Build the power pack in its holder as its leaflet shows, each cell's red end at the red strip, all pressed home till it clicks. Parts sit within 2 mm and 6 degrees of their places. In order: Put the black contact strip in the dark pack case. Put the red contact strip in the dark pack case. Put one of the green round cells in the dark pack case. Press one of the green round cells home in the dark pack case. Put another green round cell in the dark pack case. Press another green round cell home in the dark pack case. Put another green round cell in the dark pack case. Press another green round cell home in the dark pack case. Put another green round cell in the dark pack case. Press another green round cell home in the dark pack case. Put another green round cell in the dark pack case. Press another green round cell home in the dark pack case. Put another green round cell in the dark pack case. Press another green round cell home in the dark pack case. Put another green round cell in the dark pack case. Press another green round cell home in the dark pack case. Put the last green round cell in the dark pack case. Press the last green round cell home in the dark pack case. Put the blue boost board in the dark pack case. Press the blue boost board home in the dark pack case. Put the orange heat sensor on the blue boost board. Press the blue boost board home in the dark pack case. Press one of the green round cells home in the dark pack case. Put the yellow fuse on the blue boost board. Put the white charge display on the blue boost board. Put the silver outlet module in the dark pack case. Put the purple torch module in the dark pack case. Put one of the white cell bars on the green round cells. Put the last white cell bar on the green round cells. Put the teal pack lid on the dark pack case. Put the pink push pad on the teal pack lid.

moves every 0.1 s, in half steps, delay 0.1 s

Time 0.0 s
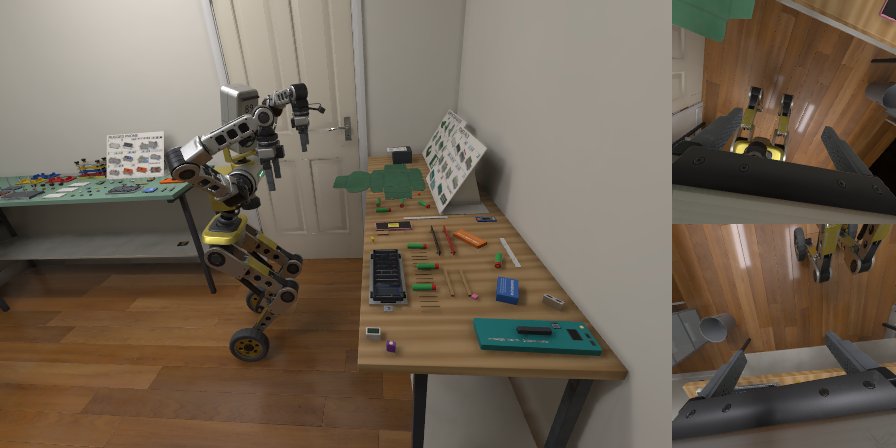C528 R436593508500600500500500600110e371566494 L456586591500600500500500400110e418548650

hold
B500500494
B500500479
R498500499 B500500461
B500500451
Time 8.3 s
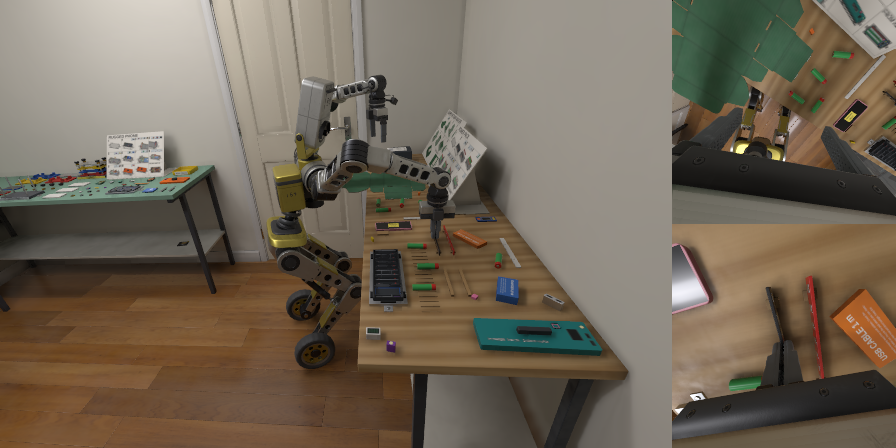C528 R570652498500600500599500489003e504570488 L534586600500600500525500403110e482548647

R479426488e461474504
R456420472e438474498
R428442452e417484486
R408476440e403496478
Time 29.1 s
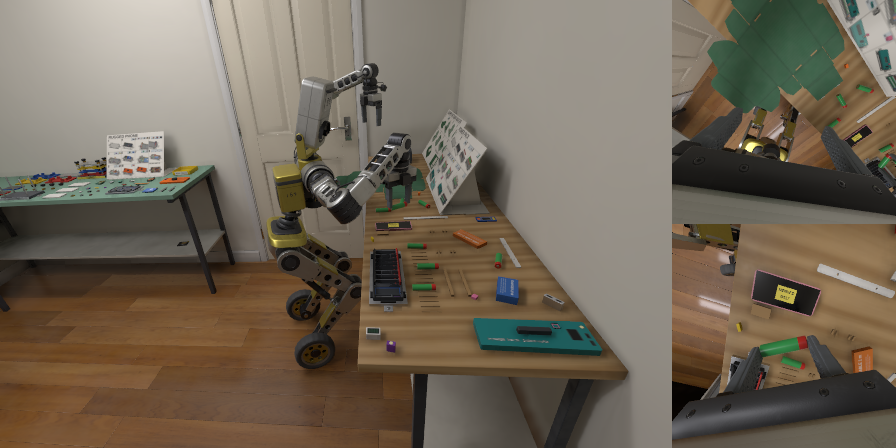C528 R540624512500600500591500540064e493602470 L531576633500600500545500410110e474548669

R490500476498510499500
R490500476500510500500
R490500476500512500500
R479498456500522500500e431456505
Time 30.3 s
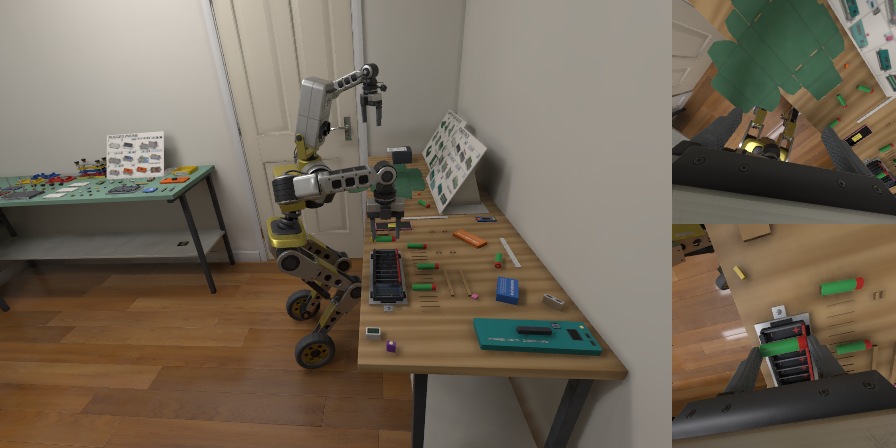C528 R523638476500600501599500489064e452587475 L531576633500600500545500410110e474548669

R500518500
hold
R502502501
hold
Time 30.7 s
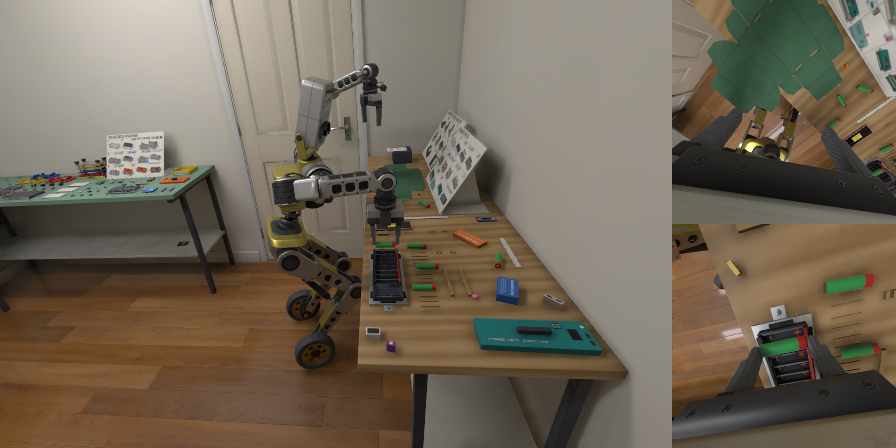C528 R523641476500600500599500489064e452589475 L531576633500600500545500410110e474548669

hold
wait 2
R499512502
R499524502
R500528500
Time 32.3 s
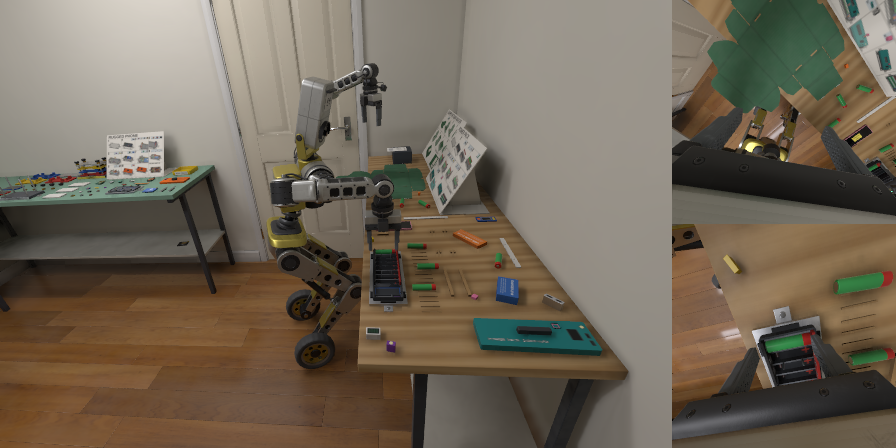C528 R521646477500600500599500489073e449589476 L531576633500600500545500410110e474548669

R494508501
R500512500
R500516500
hold
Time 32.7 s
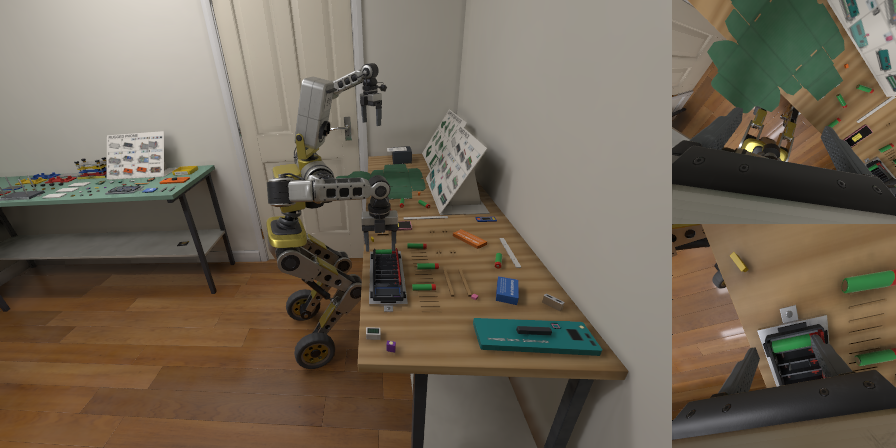C528 R519647477501600499599499489072e447589477 L531576633500600500545500410110e474548669

R500516500
hold
hold
R500508500
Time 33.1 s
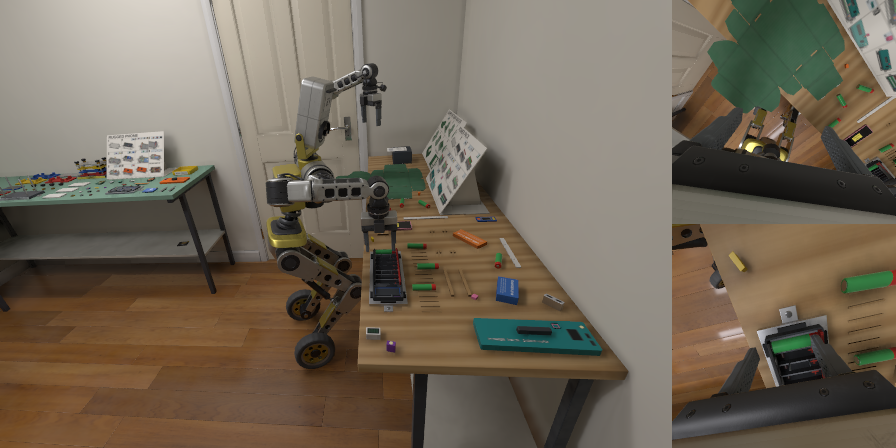C528 R519648477502600499599498489072e446590477 L530576633500600500545500410110e474548669

R500496500
R500474503
R505452513500504503507
R517448549502516501500
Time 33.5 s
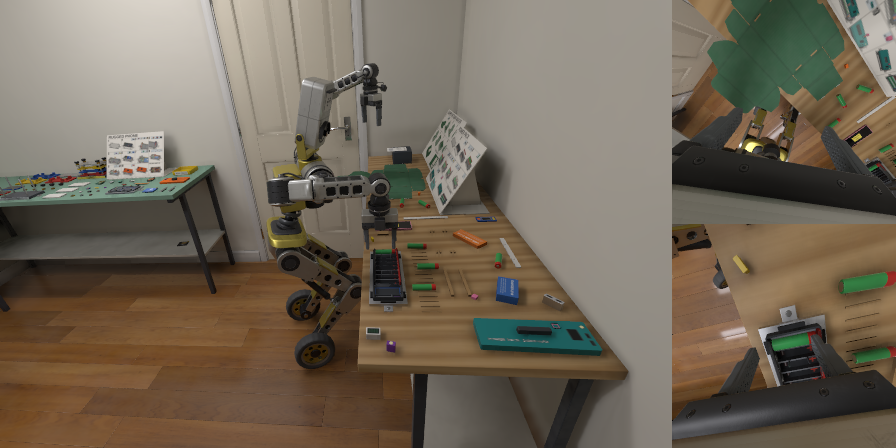C528 R519644478501600500599499489077e447589477 L531576633500600500545500410110e474548669

R531458585502530501500
R541476609499542502500
R545492617500552500500
R545500620501560498500
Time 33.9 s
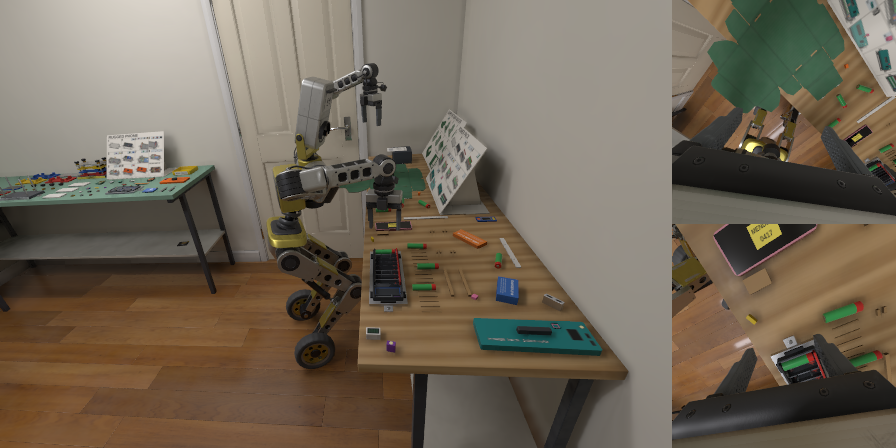C528 R526636496500600499594500465080e455584476 L531576633500600500545500410110e474548669

R545502620501566498500
R541502609500562500500e609490498
R537502597503558500500
R536500591503558500500
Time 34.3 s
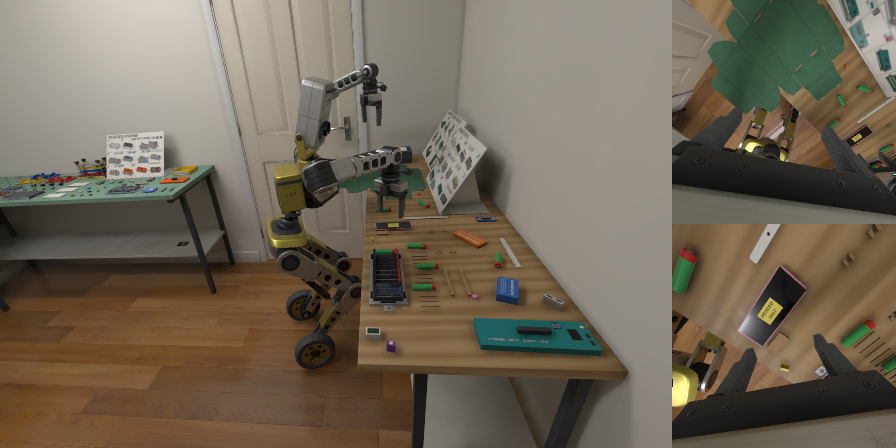C528 R535636521499600499568500427080e477580475 L531576633500600500545500410110e474548669

R539498598501560498500
R541500605501562498500
R544500614501564498500e583436590
R548500619501564498500e595466584
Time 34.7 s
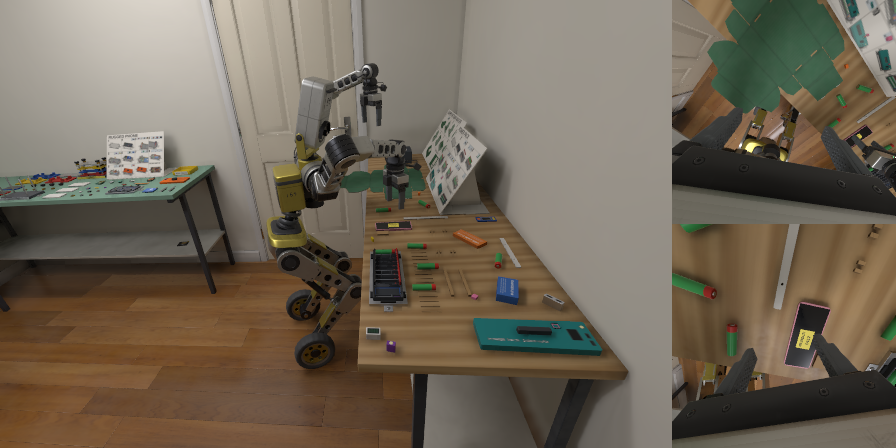C528 R543636542499600499529499404080e494566488 L531576633500600500545500410110e474548669

R549502622501560498500e599488582
R547504621501554498500e595502581
R542512608501544498500e587518571
R534524587501532498500e572528558
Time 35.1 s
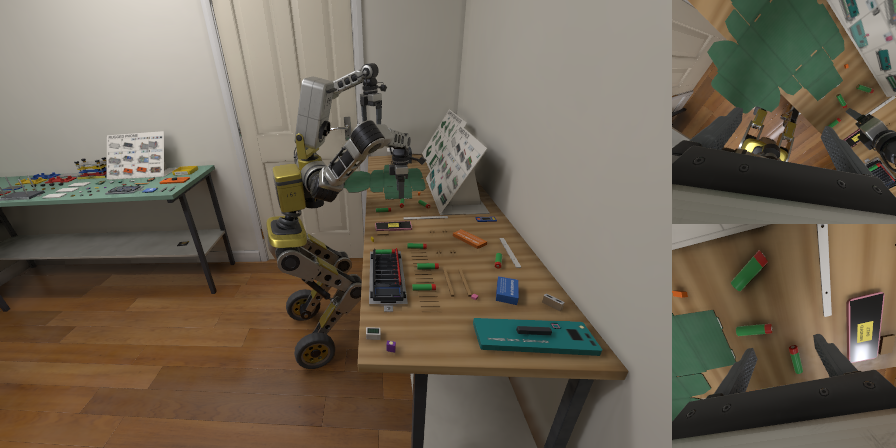C528 R552637568499600499487499401080e515562507 L531576633500600500545500410110e474548669

R520530551502516497500e550530530
R509530521e531528505
R504520505503500500500e518522495
R502512501e510518492
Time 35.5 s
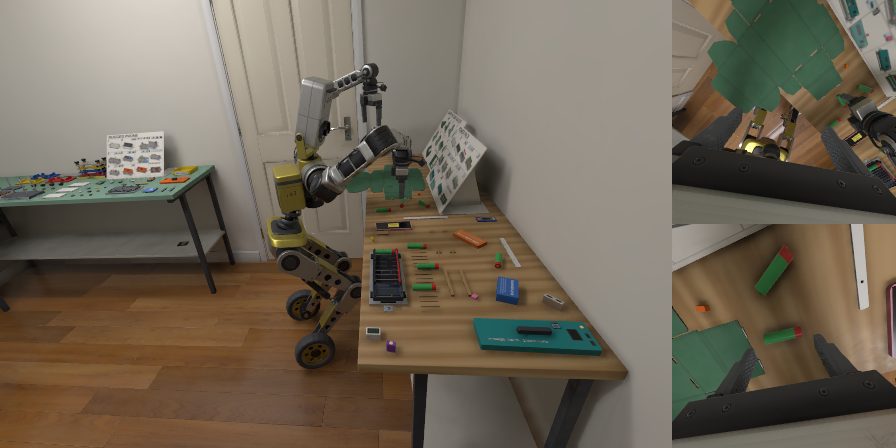C528 R556643577500600500477500403080e527568514 L531576633500600500544500410110e474547669

Re507514493
Re507512493
hold
R501502498e506512495
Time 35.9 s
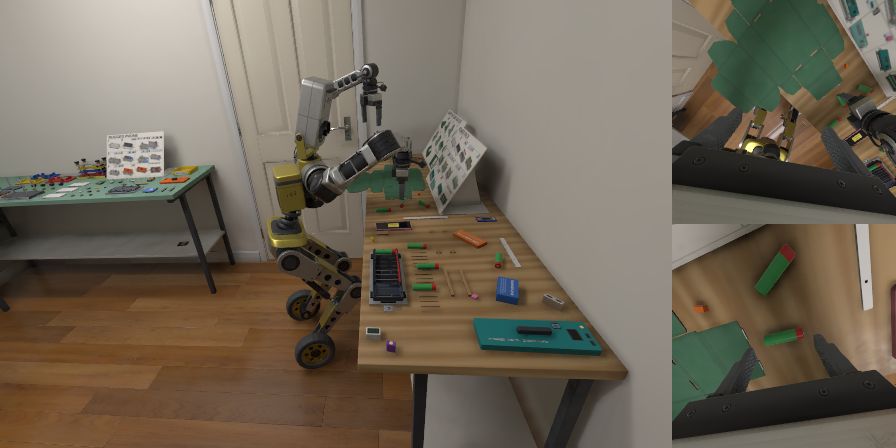C528 R556643577500600500477500403080e529571513 L531576633500600500544500410110e474547669

Re505512496
hold
hold
hold
R500518500
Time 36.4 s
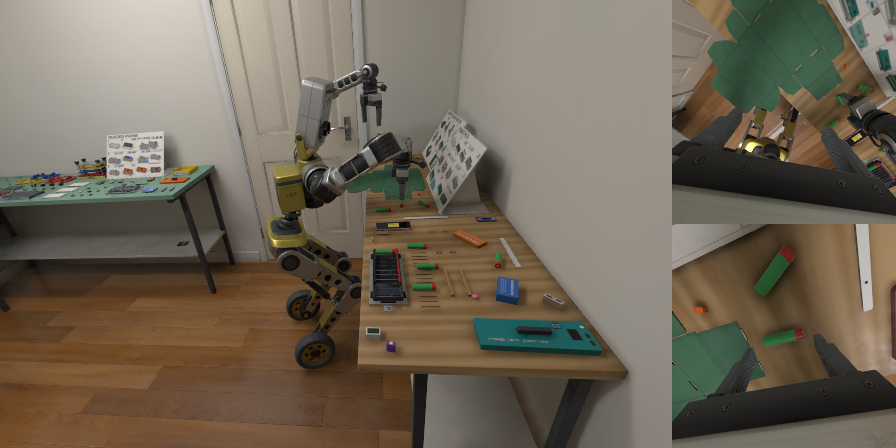C528 R556644577500600500477500403080e529573512 L531576633500600500545500410110e474548669

R500536500
R500538500
R500526500
R500516500
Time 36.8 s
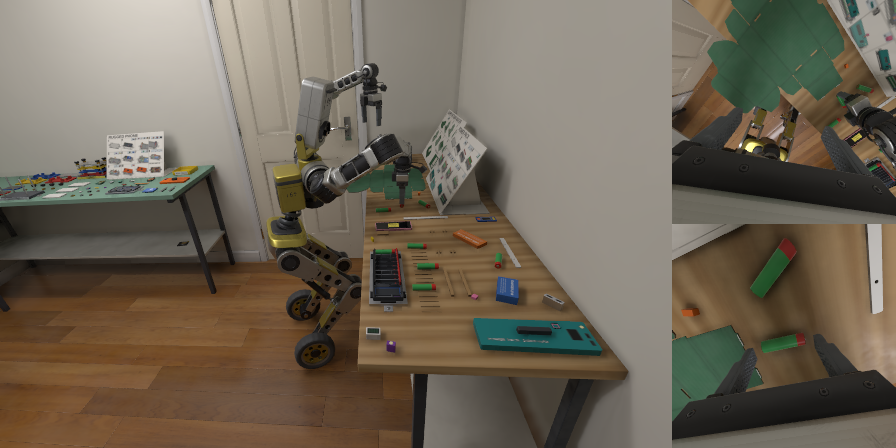C528 R556649577500600500477500403080e531574513 L531576633500600500545500410110e474548669

R502508501
R500504500
hold
R500500500
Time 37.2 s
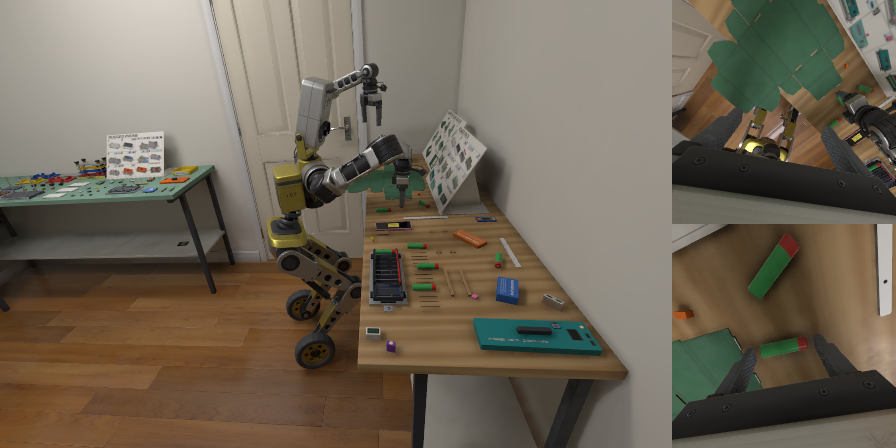C528 R556652577500600500477500403080e531575513 L531576633500600500545500410110e474548669

R500500500500500500460
R500500500500500500460
R500500500500500500460
R500500500498500499490
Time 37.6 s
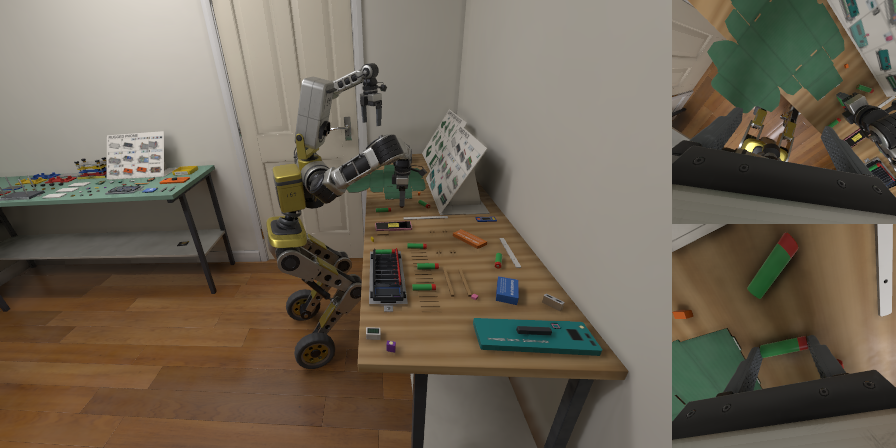C528 R556652577500600500477500403064e531575513 L531576633500600500545500410110e474548669

R500500500500500500490
R500500500500500500490
hold
hold
R500476500
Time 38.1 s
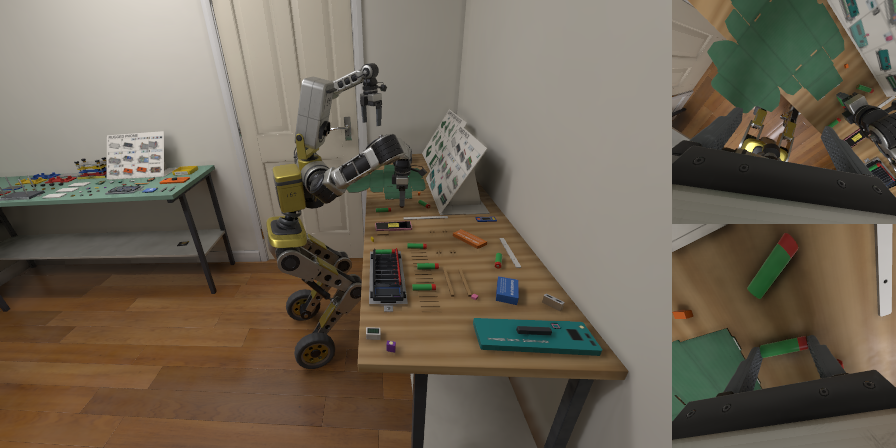C528 R556652577500600500477500403064e531574513 L531576633500600500545500410110e474548669

R500446500e487488491
R499414494e477480484
R494396481500498500500e467476477
R483402451500488500500e457486453
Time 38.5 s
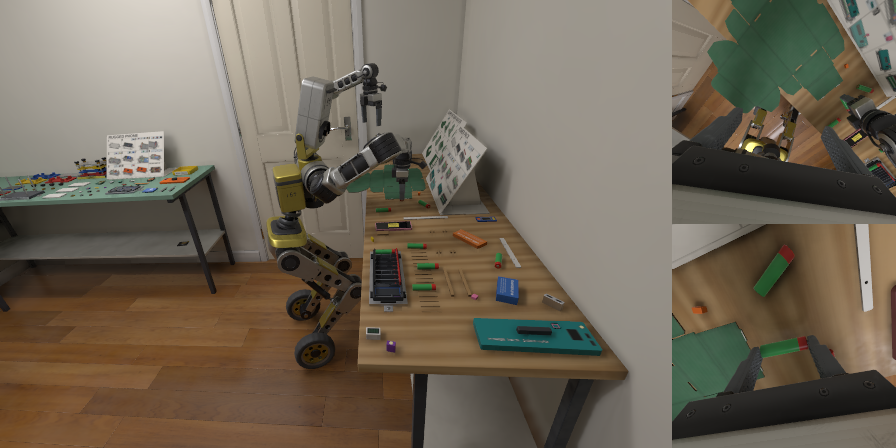C528 R556641577500600500477500403064e529572511 L531576633500600500545500410110e474548669

R474424418500474500500e451508427
R467458394499460502500e448534407
R462484383499450502500e447556402
R460498379499442502500e444574402
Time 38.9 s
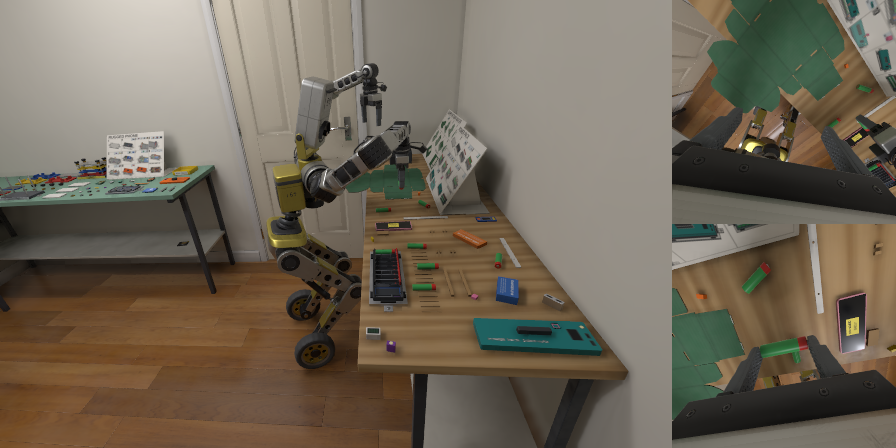C528 R551624561501600501495501400064e518573496 L531576633500600500545500410110e474548669

R460502379499438502500e442586413
R461504378497436500500e441600424
R464504384497436500500
R473502420499454502500
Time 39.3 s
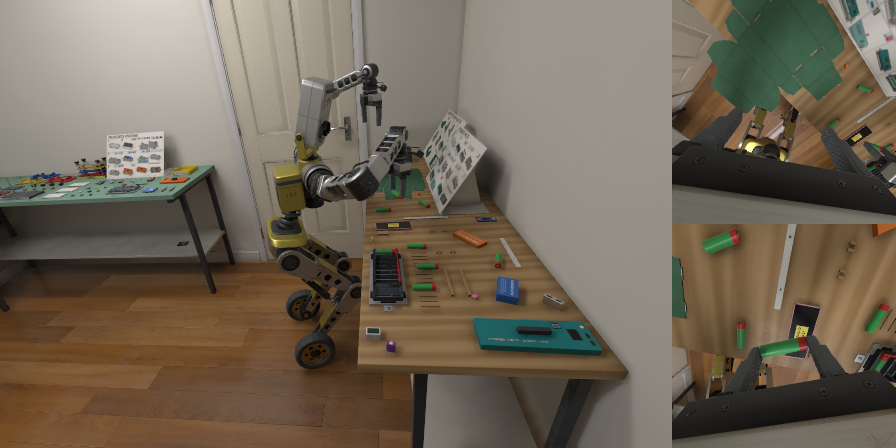C528 R543624535500600501538500408064e506592477 L531576633500600500545500410110e474548669

R486502458499474502500
R493500475497484500500e486512492
R494500477498486499500e479502492
R493500478500488500500e474498492
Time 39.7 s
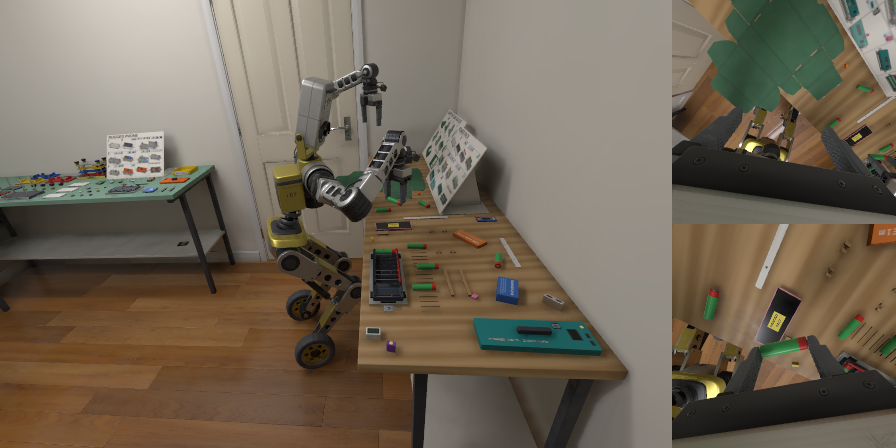C528 R539624523500600500560500420064e500602472 L531576633500600500545500410110e474548669

R493500478500488500500e472500490
R493500478500486500500e475494494
R493500478500486500500e473494493
R492500477500488500500e476498496
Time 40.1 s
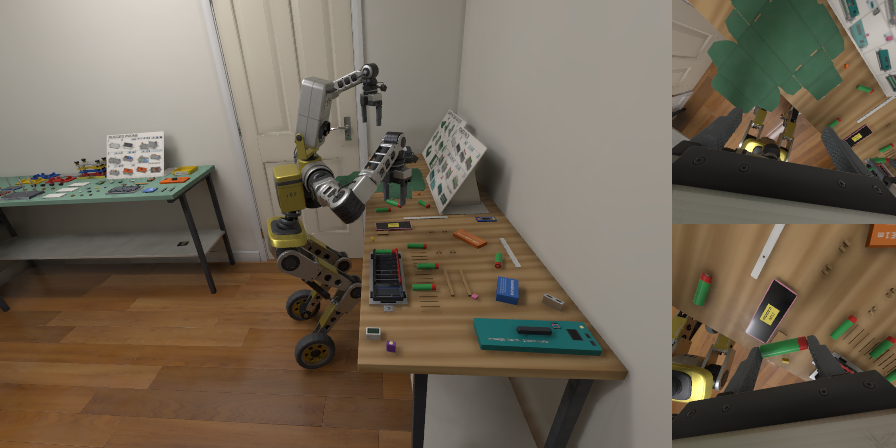C528 R538624518500600500567500426064e494602470 L531576633500600500545500410110e474548669

R493500475500488500500e475500494
R490500469498484499500e462490495
R485498452497476500500e435470496
R480500442500468500500
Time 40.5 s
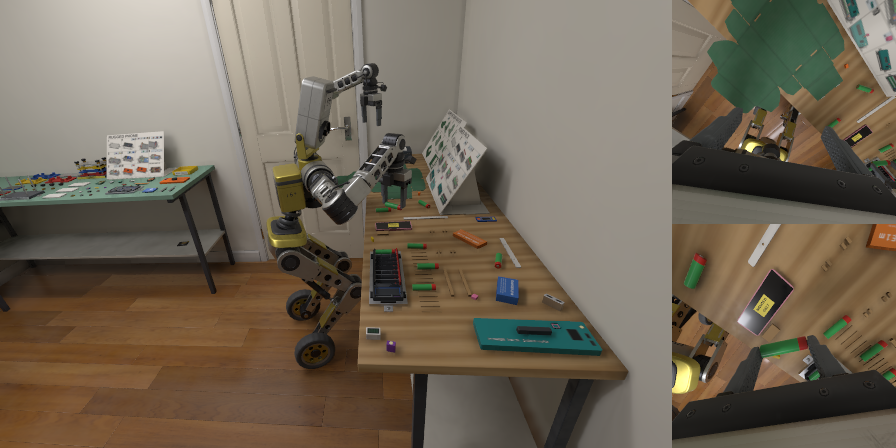C528 R536624512500600500575500434064e488601469 L531576633500600500545500410110e474548669

R479500436502466501500
R475500421500460500500e418474509
R468500399500452500500e402454521
R463508386500448500500e399446532
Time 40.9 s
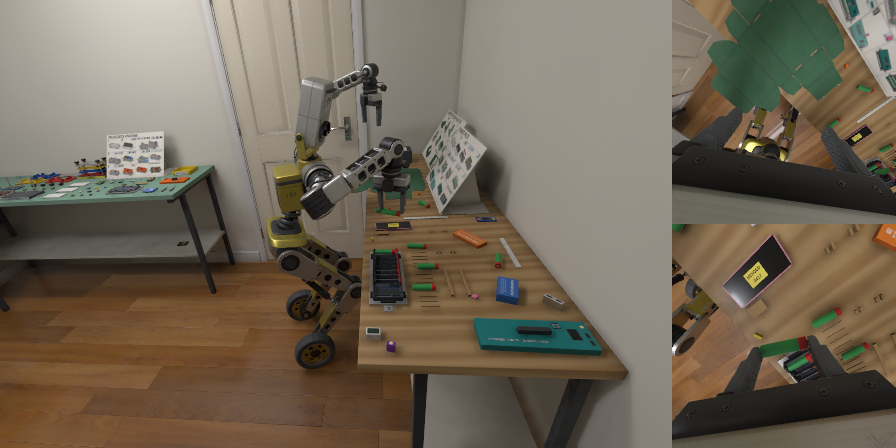C528 R531625498500600501589500455064e471596469 L531576633500600500545500410110e474548669

R463522386498450499500e420466530
R470544408498464499500e449494518
R481566440497484500500
R492566470
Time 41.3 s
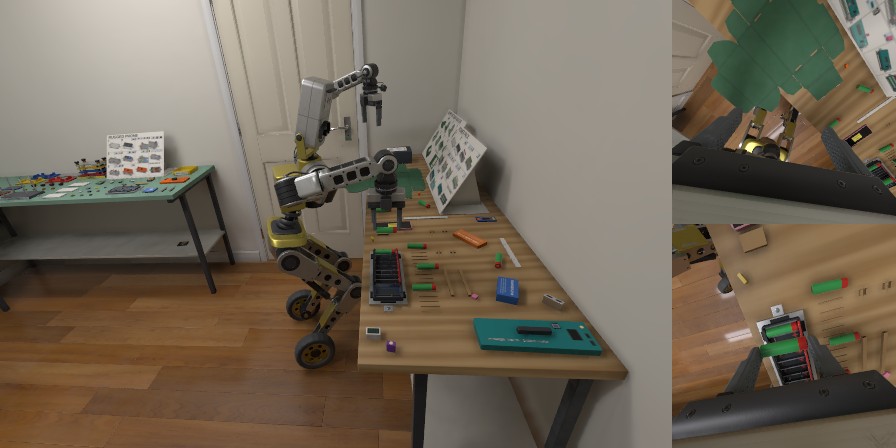C528 R524630475500600501599500487064e453589474 L531576633500600500545500410110e474548669

R498546489
R500526497500498500500
R500514500
hold
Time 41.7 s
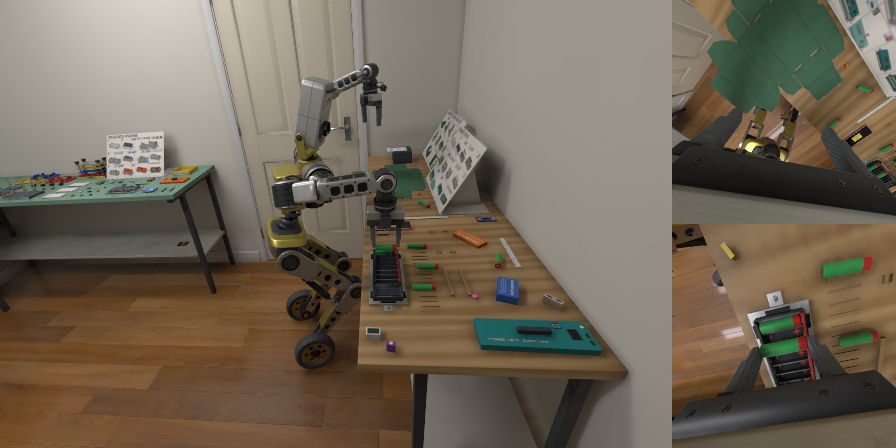C528 R523640471500600500599500489064e451591474 L531576633500600500545500410110e474548669

hold
R502500501
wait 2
R499502502
R499512502
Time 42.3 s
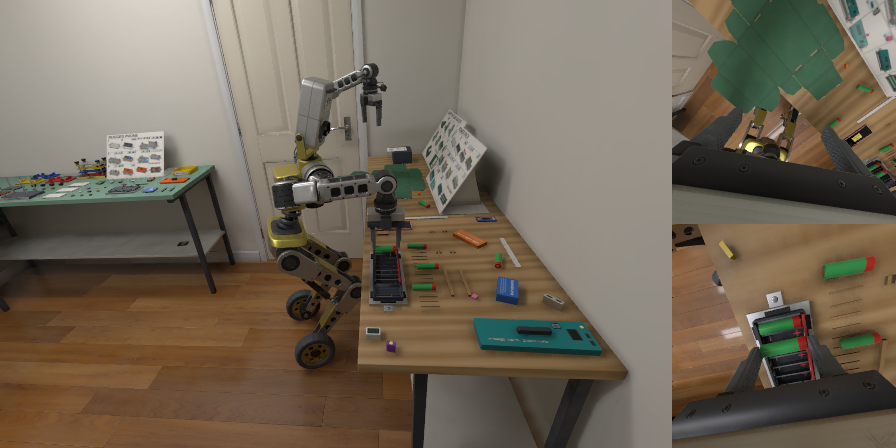C528 R523641471500600500599500489064e451591474 L531576633500600500545500410110e474548669

R500522503
R502526501
R500524500500500500510
R500514500500500500509
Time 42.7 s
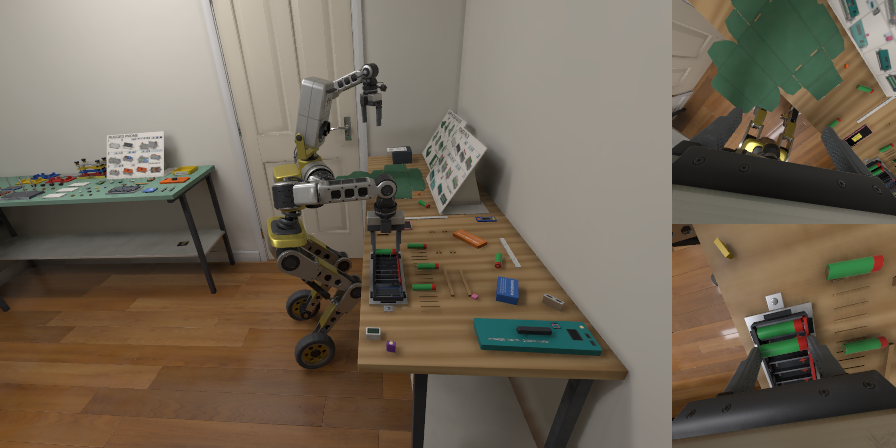C528 R523645471500600500599500489064e451592474 L531576633500600500545500410110e474548669

hold
hold
R497500500
R494498501
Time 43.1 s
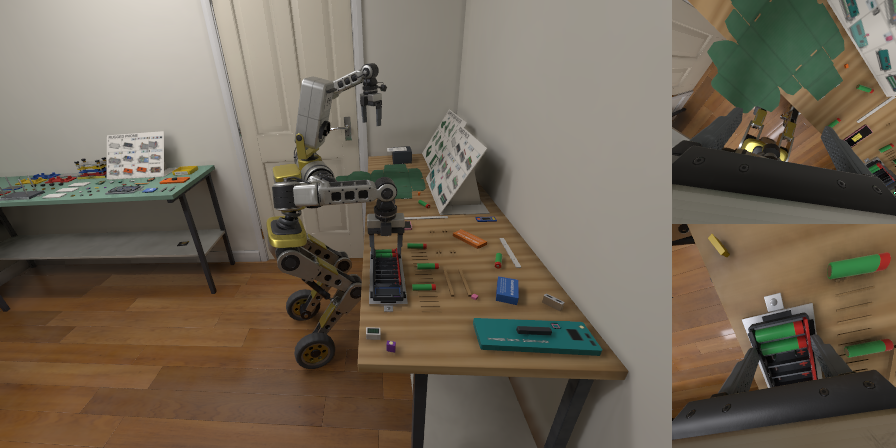C528 R523647471500600500599500489073e451592474 L531576633500600500545500410110e474548669

R489496502
R482496502
R479500502
R484504501
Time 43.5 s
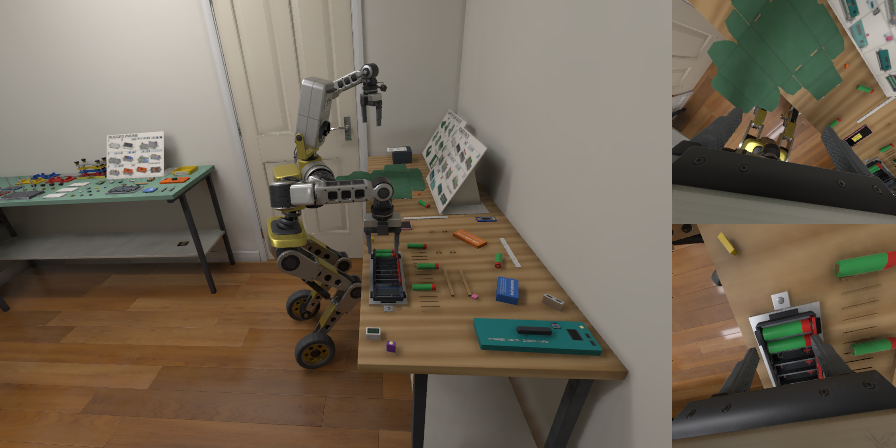C528 R520646472500600500599500489073e449591475 L531576633500600500545500410110e474548669

R494508501
R500512500
R500516500
R500516500
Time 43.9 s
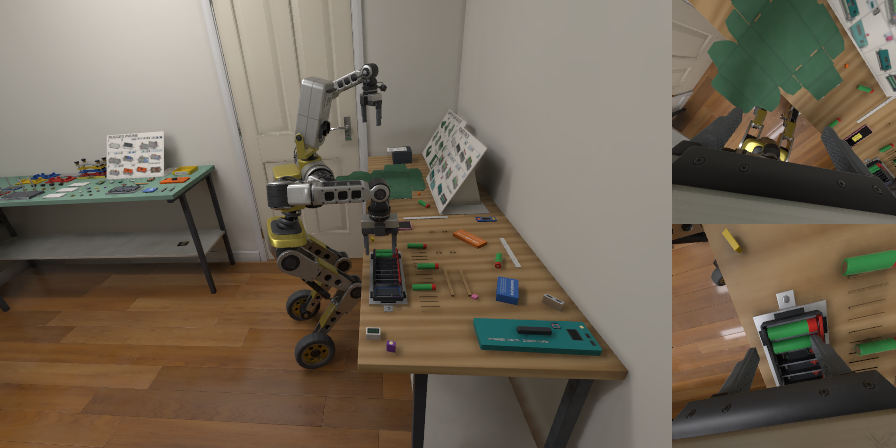C528 R519647472501600500599499489072e447591476 L530576633500600500545500410110e474548669

hold
hold
R500506500
R500496500
R503476502
